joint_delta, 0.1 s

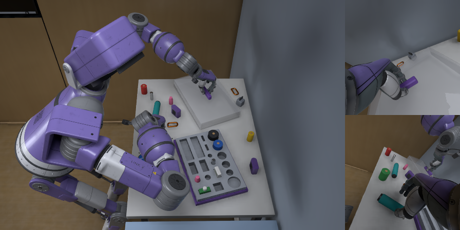R joints 98 25 -100 137 34 -68 52, 281 79 69, 0 -1 -100, 39 92 0, 43, tips 15 18 124, 24 76 125, 6 76 126, -10 40 66. L joints 101 70 -88 114 41 -67 79, 523 324 80, 0 0 -100, -92 -38 0, 12, tips 15 -33 124, 23 -60 125, 7 -60 125, -10 -42 56. Torso joints 380. Base. Camera 350 -761 1141, 1 66 -75, 100 -1 0

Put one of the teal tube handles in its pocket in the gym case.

R480493487485475511494501t500500500r500500500 L500500500501501500500488t501490497i499505498m500504498r500500500 B500500500
